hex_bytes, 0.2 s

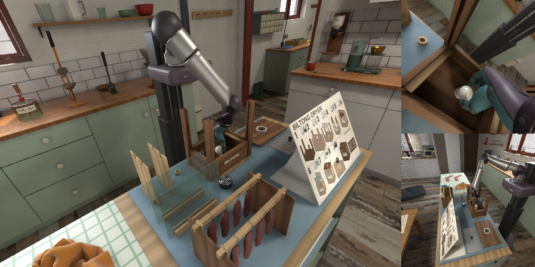R 44 524 737, 15 97 -18, -69 23 68, 21, tips 15 21 125, 15 68 125, 7 45 63, -10 43 56, -22 42 51. Base. Camera 597, -4 51 86, 100 8 0

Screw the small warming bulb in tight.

7FA80080180A7FE833F1C7EF79A8157EB850813800800800800800800800800800800800800
